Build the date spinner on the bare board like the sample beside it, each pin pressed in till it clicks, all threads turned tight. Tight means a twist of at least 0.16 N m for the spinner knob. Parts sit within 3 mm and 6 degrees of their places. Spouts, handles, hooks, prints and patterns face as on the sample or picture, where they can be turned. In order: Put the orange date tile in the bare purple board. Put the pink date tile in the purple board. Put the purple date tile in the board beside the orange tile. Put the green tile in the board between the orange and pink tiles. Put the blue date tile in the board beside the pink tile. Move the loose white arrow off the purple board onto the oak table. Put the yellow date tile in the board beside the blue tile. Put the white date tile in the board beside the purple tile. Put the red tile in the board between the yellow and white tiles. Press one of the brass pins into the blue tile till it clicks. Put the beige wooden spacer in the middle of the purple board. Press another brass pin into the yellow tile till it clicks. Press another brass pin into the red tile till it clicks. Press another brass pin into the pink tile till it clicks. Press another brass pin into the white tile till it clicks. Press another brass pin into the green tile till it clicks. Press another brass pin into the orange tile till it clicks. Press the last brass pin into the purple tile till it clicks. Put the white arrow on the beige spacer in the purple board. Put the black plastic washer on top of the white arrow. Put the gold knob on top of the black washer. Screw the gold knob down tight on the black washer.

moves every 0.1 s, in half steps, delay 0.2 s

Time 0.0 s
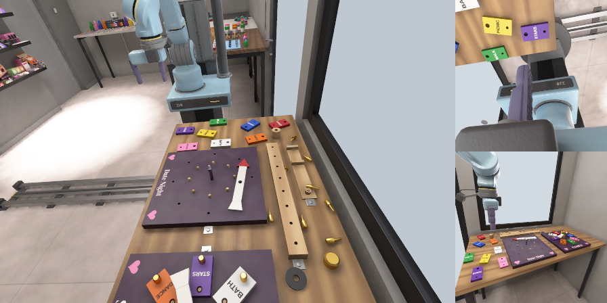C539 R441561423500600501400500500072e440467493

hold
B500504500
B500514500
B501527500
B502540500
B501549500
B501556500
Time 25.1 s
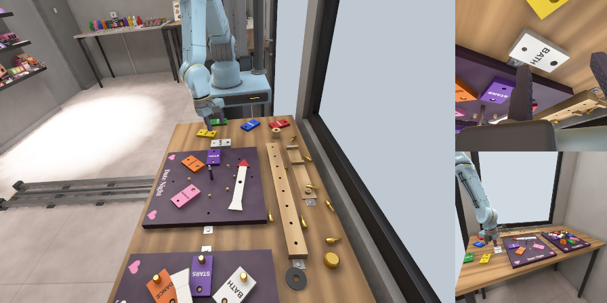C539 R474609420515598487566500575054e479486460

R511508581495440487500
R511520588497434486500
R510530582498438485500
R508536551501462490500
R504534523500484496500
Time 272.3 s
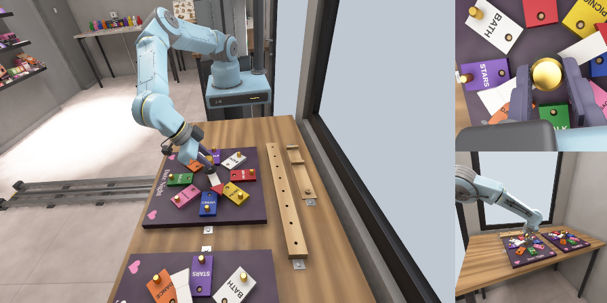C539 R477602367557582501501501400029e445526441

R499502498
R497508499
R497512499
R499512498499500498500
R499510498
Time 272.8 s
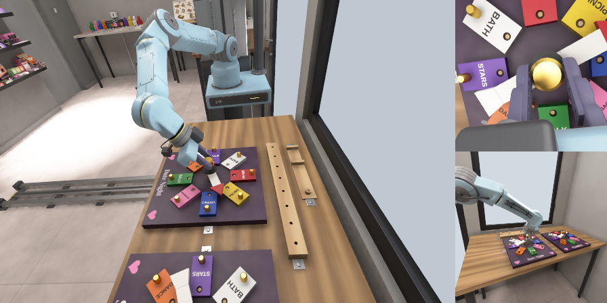C539 R477603367557582501501501400029e445527441

R498510501
hold
hold
R499502498500500500510
R499502498500500500507
hold
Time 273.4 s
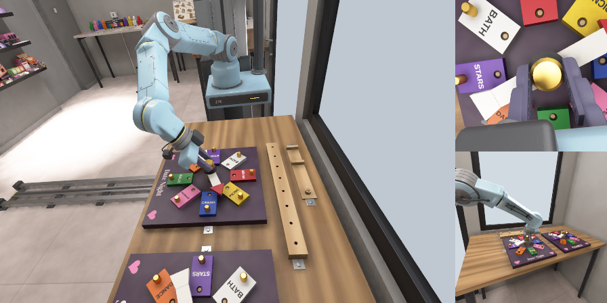C539 R477605367558582501501500400029e445529440

hold
hold
R499502498
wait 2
R492500502500492512504
R485500506499482526500
R490500506493468545500
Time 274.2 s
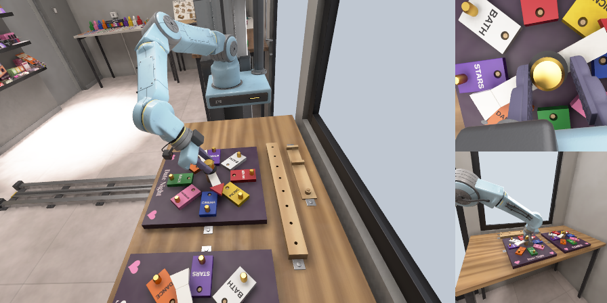C539 R477605367557582502502501400036e444529440

R492502502486452561500
R494504497482442561500
R490504494479438553500
R491502496483446535500
R496498498492462514500
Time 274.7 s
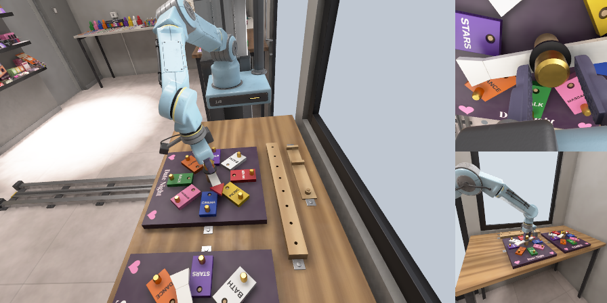C539 R473606367512599505542500409040e459520438

R495500498498480504500
hold
hold
R505500497500500500486
R507500496500500500478
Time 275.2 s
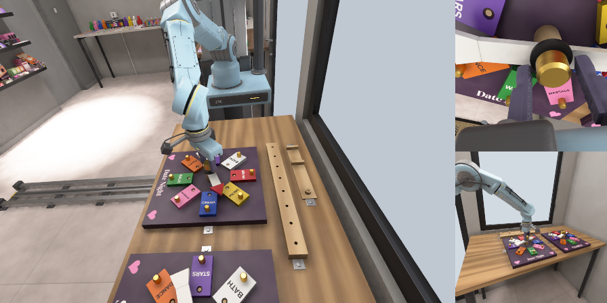C539 R472606367500600501562500422040e464516438

R507500496
R504500500501508502500
R507500501500544500500
R511500503500582500500
R513500502500600500500
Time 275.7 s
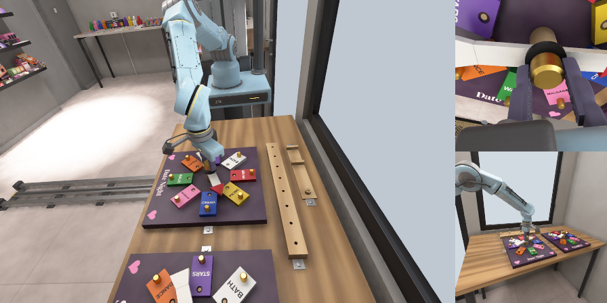C539 R474606366500600501557501418029e465517438

R514500501500602500500
R515500498500606500500
R515500494500610500500
R514500492500608500500
R513500490500608500500
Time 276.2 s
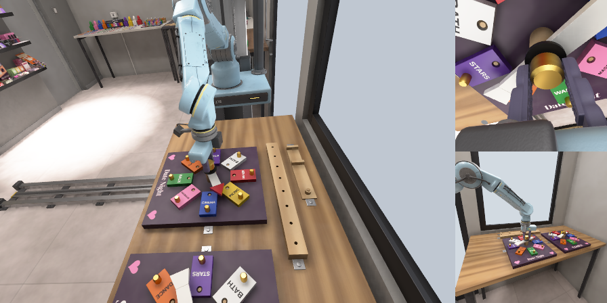C539 R477606366500600501455501411029e475514437

R509500488500612500500
R508500486500612500500
R506500485500614500500
R501500486500614500500
R498500485500616500500
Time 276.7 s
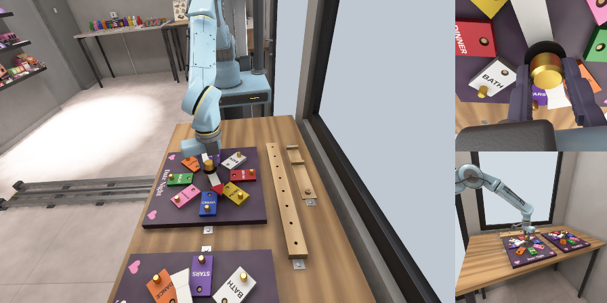C539 R479606364500600501401500485029e483515435

R495500487500616500500
R493500488500614500500
R490500490500614500500
R489500493500614500500
R488500495500614500500
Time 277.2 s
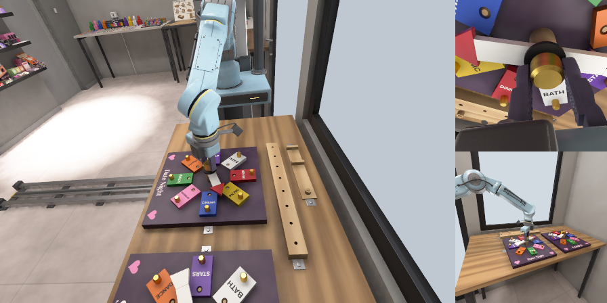C539 R478606360500600501443499582029e492520433

R487500498500618500500
R488500502500616500500
R490500506500616500500
R491500508500614500500
R493500511500616500500
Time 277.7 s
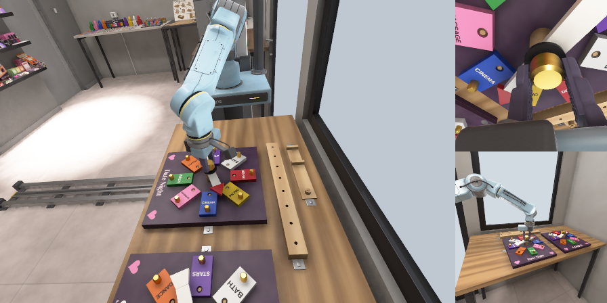C539 R474606360500600501547499588029e498524431

R495500512500614500500
R499500510500600500500
R501500506500550500500
R501500502500516500510
R497500499500502500509
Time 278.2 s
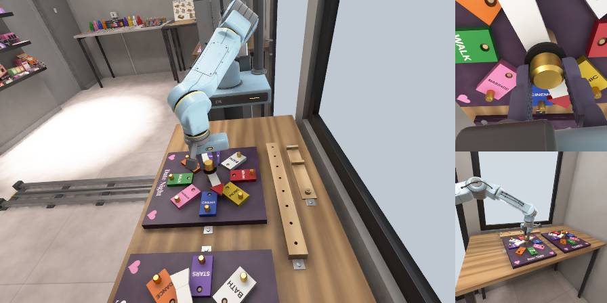C539 R472606363500600501600500508029e506527431

R497500495500480500500
R499500489500434500500
R501500486500398500500
R506500485500386500500
R511500487500384500500
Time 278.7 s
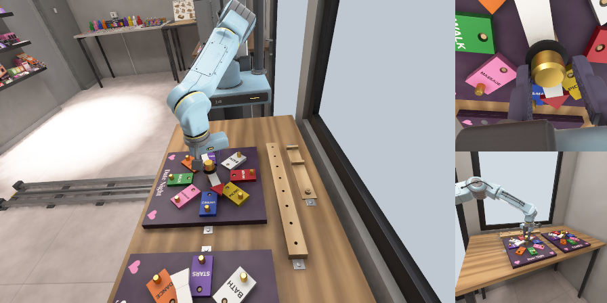C539 R472606361500600501592500539038e504527431

R516500491500384500500
R518500495500386500500
R519500496500384500500
R519500501500384500500
R516500505500386500500
